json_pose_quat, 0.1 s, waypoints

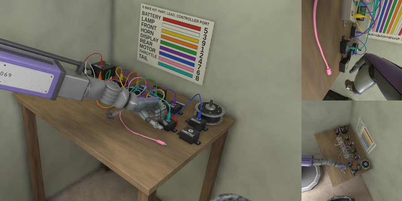R 697 -218 83, 26 -81 -53, 95 31 0, 6, tips 15 30 122, 16 65 122, 6 36 87, -9 31 78, -18 32 70. Base. Camera 37 -824 663, 61 63 -48, 75 -66 9
{"arm": {"position": [0.697, -0.218, 0.083], "rotation": [0.391, 0.516, 0.707, -0.284], "gripper": 0.006, "thumb": [0.015, 0.030, 0.122], "index": [0.016, 0.065, 0.122], "middle": [0.006, 0.036, 0.087], "ring": [-0.009, 0.031, 0.078], "little": [-0.018, 0.032, 0.070]}, "base": [0.000, 0.000, 0.000]}

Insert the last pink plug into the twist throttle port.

{"arm": {"position": [0.691, -0.221, 0.054], "rotation": [0.404, 0.501, 0.707, -0.293], "thumb": [0.014, 0.030, 0.122], "ring": [-0.009, 0.031, 0.077], "little": [-0.018, 0.033, 0.071]}}
